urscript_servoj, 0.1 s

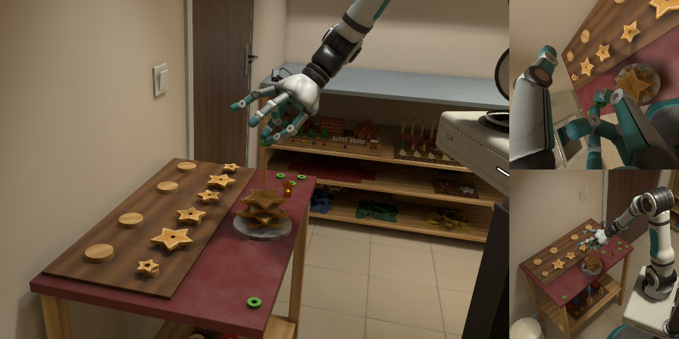R joints 40 15 134 -96 -33 -93, 505 -200 235, 64 16 -75, -73 42 -53, 70, tips 0 -93 146, 14 -4 147, -12 -17 93, -8 13 148, -86 -28 147. Torso joints 793. Base. Camera 684 790 566, -14 -91 -38, -99 14 4
servoj([0.7026, 0.2643, 2.3339, -1.6813, -0.5724, -1.6204])
rq_move(142)
set_thumb([0.000, -0.093, 0.146])
set_index([0.014, -0.004, 0.147])
set_middle([-0.012, -0.017, 0.093])
set_ring([-0.008, 0.013, 0.148])
set_little([-0.086, -0.028, 0.147])
set_torso([0.793])
set_base([0.000, 0.000, 0.0000])

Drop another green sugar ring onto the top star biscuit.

servoj([0.7303, 0.2687, 2.3262, -1.7102, -0.5848, -1.6160])
rq_move(166)
set_index([0.008, 0.000, 0.144])
set_ring([-0.003, 0.008, 0.144])
set_little([-0.085, -0.028, 0.147])
